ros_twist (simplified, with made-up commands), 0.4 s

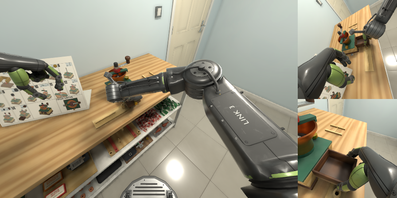R 539 105 62, 35 25 -90, 62 -78 3, 83, tips 15 -2 124, 23 97 125, 6 97 125, -10 43 56, -22 42 51. L 355 320 275, 0 0 -100, -91 41 0, 34, tips 15 -23 124, 24 -71 125, 6 -72 125, -10 -41 66, -22 -39 59. Base. Head 0 46. Camera 103 3 497, 70 0 -72, 0 -100 0

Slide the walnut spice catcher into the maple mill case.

right_twist: {linear: {x: 0.025, y: 0.004, z: -0.001}, angular: {x: 0.00, y: -0.01, z: 0.10}}
right_gripper: {position: 0.069}
right_thumb: {thumb_x: 0.000, thumb_y: 0.000, thumb_z: 0.000}
right_index: {index_x: 0.000, index_y: 0.000, index_z: 0.000}
right_middle: {middle_x: 0.000, middle_y: 0.000, middle_z: 0.000}
right_ring: {ring_x: 0.000, ring_y: 0.000, ring_z: 0.000}
right_little: {little_x: 0.000, little_y: 0.000, little_z: 0.000}
left_twist: {linear: {x: 0.000, y: 0.000, z: 0.000}, angular: {x: 0.00, y: 0.00, z: 0.00}}
left_gripper: {position: 0.034}
left_thumb: {thumb_x: 0.000, thumb_y: 0.000, thumb_z: 0.000}
left_index: {index_x: 0.000, index_y: 0.000, index_z: 0.000}
left_middle: {middle_x: 0.000, middle_y: 0.000, middle_z: 0.000}
left_ring: {ring_x: 0.000, ring_y: 0.000, ring_z: 0.000}
left_little: {little_x: 0.000, little_y: 0.000, little_z: 0.000}
cmd_vel: {linear: {x: 0.000, y: 0.000}, angular: {z: 0.000}}
head: {pan: 0.00, tilt: 0.00}
